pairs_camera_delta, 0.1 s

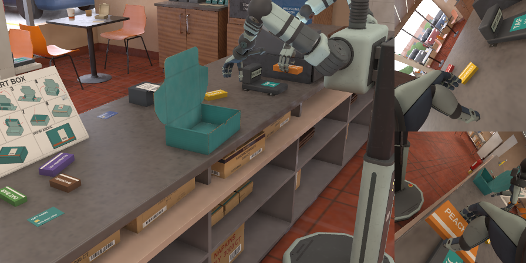R 425 -295 2139, 10 87 49, -57 45 -69, 50, tips 12 5 104, 18 67 105, 3 68 105, -10 67 102. L 163 -237 2015, 2 92 39, 54 32 -78, 71, tips 13 2 104, 17 -81 105, 3 -81 105, -11 -81 102. Base. Camera 1654, -2 -92 -39

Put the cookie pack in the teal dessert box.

R: position x=+1 y=+0 z=-1 rotation rx=+0.0 ry=+0.0 rz=+0.1 grip=-15 thumb thumb_x=+0 thumb_y=+18 thumb_z=-1 index index_x=+0 index_y=-10 index_z=-1 middle middle_x=+0 middle_y=-5 middle_z=-1 ring ring_x=-1 ring_y=-3 ring_z=-1 | L: position x=-24 y=-15 z=+41 rotation rx=+0.3 ry=-0.1 rz=+0.2 grip=+7 thumb thumb_x=+0 thumb_y=+3 thumb_z=+0 index index_x=+0 index_y=-2 index_z=+0 middle middle_x=+0 middle_y=-3 middle_z=+0 ring ring_x=+0 ring_y=-3 ring_z=+0 | base forward=+0 left=+0 turn_left=+0.0
